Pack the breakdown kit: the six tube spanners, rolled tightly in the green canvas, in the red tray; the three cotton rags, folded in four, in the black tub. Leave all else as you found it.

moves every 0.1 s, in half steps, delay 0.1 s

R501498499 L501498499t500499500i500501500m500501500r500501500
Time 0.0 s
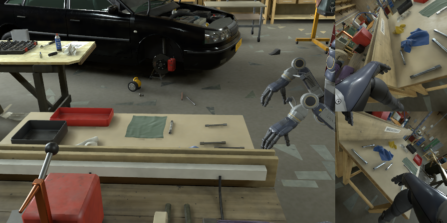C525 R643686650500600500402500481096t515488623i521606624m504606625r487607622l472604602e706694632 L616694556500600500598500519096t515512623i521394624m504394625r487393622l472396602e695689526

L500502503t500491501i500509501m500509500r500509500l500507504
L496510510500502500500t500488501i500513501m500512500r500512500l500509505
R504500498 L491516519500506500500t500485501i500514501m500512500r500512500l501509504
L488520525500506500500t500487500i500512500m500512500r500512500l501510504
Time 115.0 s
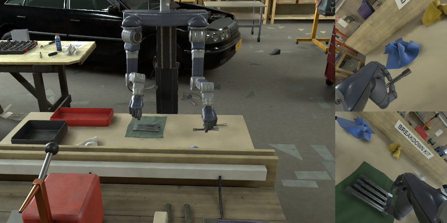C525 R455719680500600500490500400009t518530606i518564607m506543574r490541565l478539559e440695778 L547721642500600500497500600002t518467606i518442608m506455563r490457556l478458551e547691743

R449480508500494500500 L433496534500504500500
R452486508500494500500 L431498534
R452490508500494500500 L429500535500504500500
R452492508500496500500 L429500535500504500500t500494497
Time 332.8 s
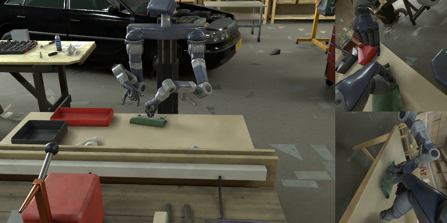C525 R440718727483582445596500471058t515497624i515596625m506543574r490540566l478539560e446722813 L475731713499600496596500470000t512450622i522456623m506445627r490457557l478459552e558704747

L501498501501500501500t503504501i503495503m500505498r500500501l500500501
R497498503 L501496501501492501500t502510502i503491504m500499499
R493498505 L503492503501484501500t502521502i504481504m500488500r500500504l500501503
R487496505 L504488504503476503500t501527502i502477502m500482500r500501505l501502506
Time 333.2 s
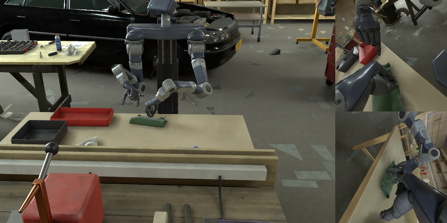C525 R440717727483582445596500471058t515497624i515596625m506543574r490540566l478539560e446722813 L475731713499600497597501476001t514460623i526446627m506442627r490458559l478459553e558705748

R486496506 L504484504503470503500i501482500m500484499
R485496505 L503484503502468504500i499492498l501501504
R485498505 L504484501502468504500i499494498r500500502
R485496505501502501500 L504486504503468503500t501501500m500500499
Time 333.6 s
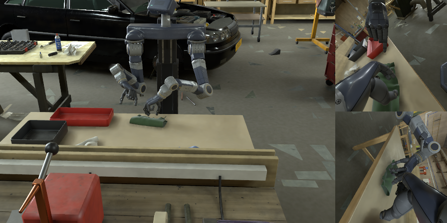C525 R436717728483582445596500471058t515497624i515596625m506543574r490540566l478539560e447722810 L476727713496600499600504499036t514479624i525430626m506426626r490459564l479461559e560708753

R486496506 L504488504503468503500i499497500m500501500
R487498505 L503490503500468503500r500501501
R490498505 L502492504500468503500t500499501i499501500m501501500
L500494506500468503500r500501501
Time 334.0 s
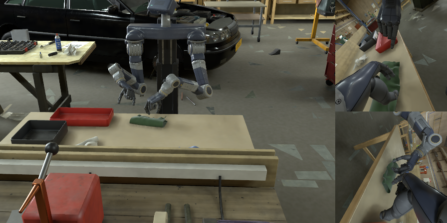C525 R433716729482582445595500470058t515497624i515596625m506543574r490540566l478539560e448722807 L477725713494600499597506524037t515479624i524427626m506427626r490459565l479461559e560712758

L502496504497468503500
L502498504497470503500
L500498503497470503500
L499498504497468503500
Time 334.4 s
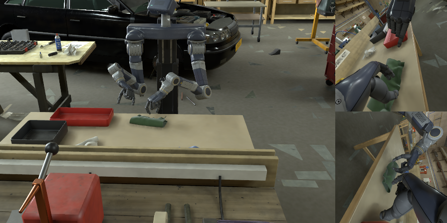C525 R433716729482582446595500470058t515497624i515596625m506543574r490540566l478539560e448722807 L477725714492600496588509546035t515479625i524428626m507428626r490460566l479461559e559715764

L500500506499468501500
L500500506499468501500
L499500504496468502500e495508514
L499500504496468502500
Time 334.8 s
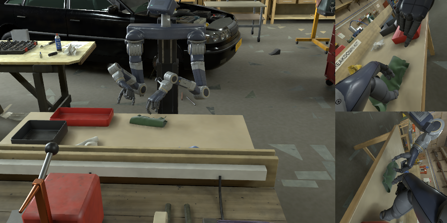C525 R433716729482582446595500470058t515497624i515596625m506543574r490540566l478539560e448722807 L476725714492599493574511566035t515479625i524428626m507428626r490460566l479461559e557717769

L500502503497468503500
L500502506497468503500
L500504506499468501500
L499506504497468503500
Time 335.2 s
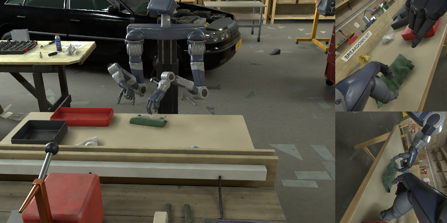C525 R433716729482582446595500470058t515497624i515596625m506543574r490540566l478539560e448722807 L476726715492599489555513582035t515479625i524428626m507428626r490460566l479461559e555719772

L499510504496470502500
L500514506497472500500
L502516504497472500500
L500512503496478502500
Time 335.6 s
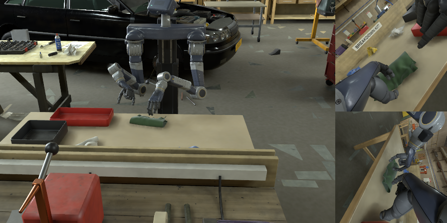C525 R433716729482582446595500470058t515497624i515596625m506543574r490540566l478539560e448722807 L476728715494599486535516592035t515479625i524428626m507428626r490460566l479461559e552719774

L500506503497488500500
L501504501500494500500
hold
hold
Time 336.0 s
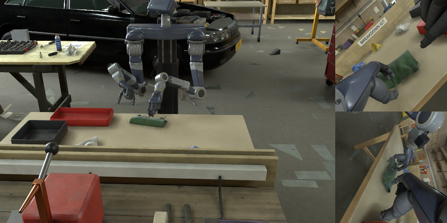C525 R433716729482582446595500470058t515497624i515596625m506543574r490540566l478539560e448722807 L476730715495599484529517594035t515479625i524428626m507428626r490460566l479461559e552719774

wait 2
L500500503
L500504503
L500508503499500499500
L503510503
L502510504
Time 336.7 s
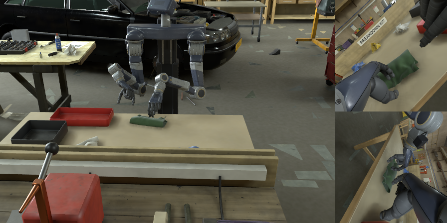C525 R433716729482582446595500470058t515497624i515596625m506543574r490540566l478539560e448722807 L476731715495599484529517594035t515479625i524428626m507428626r490460566l479461559e552720775

L503508503499500501500
L501506501
L501504501
hold
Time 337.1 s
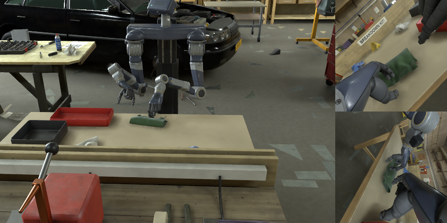C525 R433716729482582446595500470058t515497624i515596625m506543574r490540566l478539560e448722807 L476733715495598483529518594035t515479625i524428626m507428626r490460566l479461559e552720777

hold
hold
L500502500506500497500
L500506500510500495500
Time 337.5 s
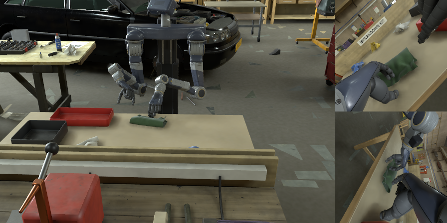C525 R433716729482582446595500470058t515497624i515596625m506543574r490540566l478539560e448722807 L476733715496599485529516594035t515479625i524428626m507428626r490460566l479461559e552720776

hold
L501504501503500500500
hold
hold
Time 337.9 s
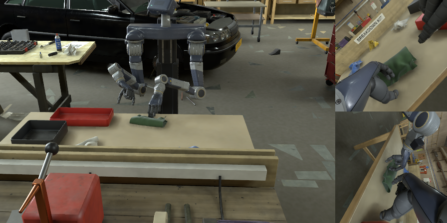C525 R433716729482582446595500470058t515497624i515596625m506543574r490540566l478539560e448722807 L476734715496599488530512595035t515478625i524428626m507428626r490460566l479461559e552719774

L500502500t500496500i500506500m500505500
L500502497t500495500m500506500
L500502494i500507500m500506500
L498500493t500495500i500507500m500506500
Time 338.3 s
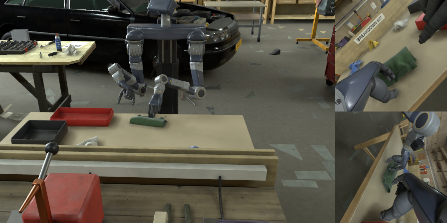C525 R433716729482582446595500470058t515497624i515596625m506543574r490540566l478539560e448722807 L476734715497599488530512595025t515474625i524434626m507433626r490460566l479461559e551719773

L497500494t500495500i500507500m500506500
L498500496t500495500i499507500m500506500
L500498497t500495500i499507500m500506500
L498498496t500495500i500507500m500506500
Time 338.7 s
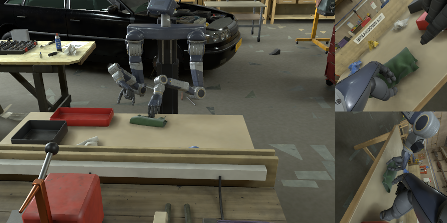C525 R433716729482582446595500470058t515497624i515596625m506543574r490540566l478539560e448722807 L475734713497599488530512595012t515469625i524443626m507441626r490460566l479461559e551719772

L498498496t500495500i500507500m500506500
L500498494t500494500i500508499m500506500
L500498494t500494499i500507498m500506499
L498498496t500494500m500507500
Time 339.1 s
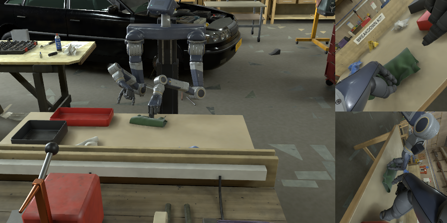C525 R433716729482582446595500470058t515497624i515596625m506543574r490540566l478539560e448722807 L475734712497599488530512595000t515462625i524452625m507448626r490460566l479461559e551718771

Lt500494500
Lt501494500m499504500
Lt501492499
Lt501491497i499502499m499504497
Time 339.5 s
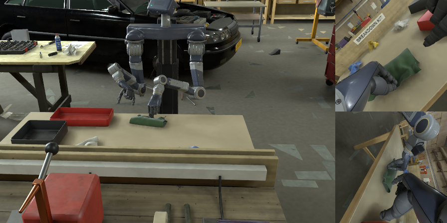C525 R433716729482582446595500470058t515497624i515596625m506543574r490540566l478539560e448722807 L475733711497599488530512595000t515461626i524453624m506452627r490460566l479461559e551718770

Lt502481492i497507497m499509494r500500498l500499498
Lt503471487i495511495m498514492r500500497l501500497
Lt504469485i495512494m498514491r500500497l501500497
Lr500500497l501500497
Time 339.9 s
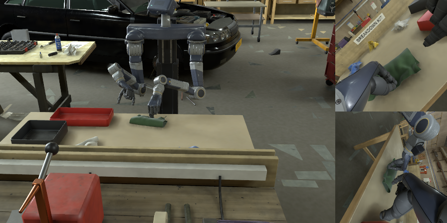C525 R433716729482582446595500470058t515497624i515596625m506543574r490540566l478539560e448722807 L475733711496599488530512595000t514458625i523454624m507453625r490460563l479461557e551718770

Lr500500497
Lr500500497l500500498
Lr500500497l500500498
Ll500500498
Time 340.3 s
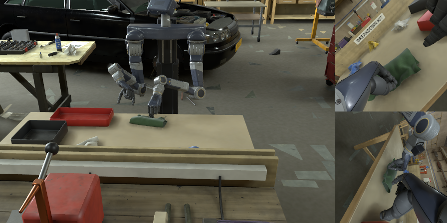C525 R433716729482582446595500470058t515497624i515596625m506543574r490540566l478539560e448722807 L475733711497599488530512595000t515457624i524454624m506453625r490460559l479461554e551718770

Lr500499498l500499498
hold
Lr500499498l500499499
Lr499499499l500499499
Lr499499499l500499499
Lr499499499l500499499
Lr500498499
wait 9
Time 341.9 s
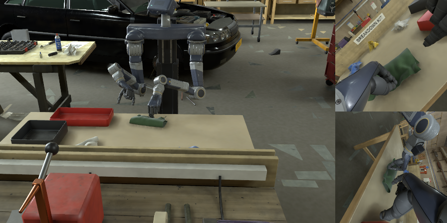C525 R433716729482582446595500470058t515497624i515596625m506543574r490540566l478539560e448722807 L475733711497599488530512595000t515457624i524454624m506453625r490457556l478458551e551718770

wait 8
L503496500503500500500t504473487i495511494m498512492
L503492500506500497500t502485493i498502499m500503496r500502502l500501501
L501490501507500498500t500505498i500489501m501488499r500501503l501502505
L501490501507500498500t499516500i498484501m500483500r500501506l501502508
